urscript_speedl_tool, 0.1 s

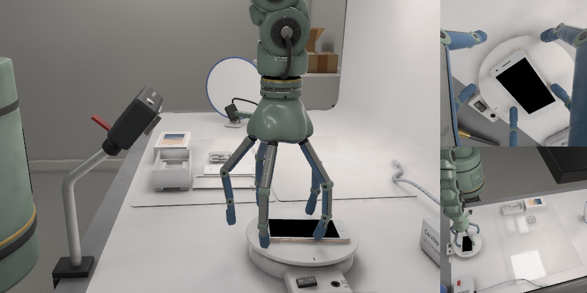R 87 306 607, 0 100 0, 100 0 -5, 128, tips 0 -70 192, 67 -22 191, 41 57 192, -41 57 192, -67 -22 191. Camera 368, 0 29 96, 100 1 0

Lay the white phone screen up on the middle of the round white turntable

speedl(in_tool([0.000, 0.000, -0.140, 0.00, 0.00, 0.00]), a=5)
rq_move(65)
set_thumb([0.000, 0.000, 0.000])
set_index([0.000, 0.000, 0.000])
set_middle([0.000, 0.000, 0.000])
set_ring([0.000, 0.000, 0.000])
set_little([0.000, 0.000, 0.000])
